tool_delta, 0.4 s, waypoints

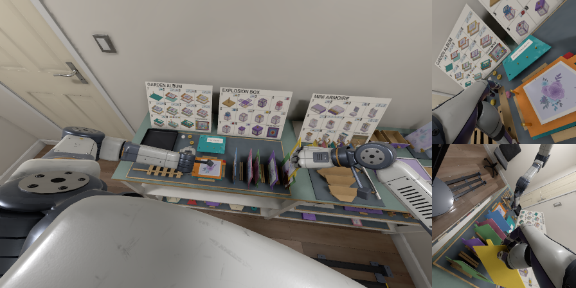R 328 519 261, 7 93 35, -99 3 11, 0, tips 17 42 124, 21 56 126, 4 53 126, -12 48 120, -28 51 109. L -140 701 373, -18 98 0, 0 0 -100, 96, tips 15 21 118, 21 -113 121, 4 -110 123, -12 -106 122, -28 -104 102. Base. Head 21 55. Camera 771, 0 82 57, 100 0 0

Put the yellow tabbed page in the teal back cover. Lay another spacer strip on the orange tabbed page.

R500501499500500500500t501540475i498474486m501487493r500498499l500500500 L506500499500500500500t500499500i500505502m500500500l501499500
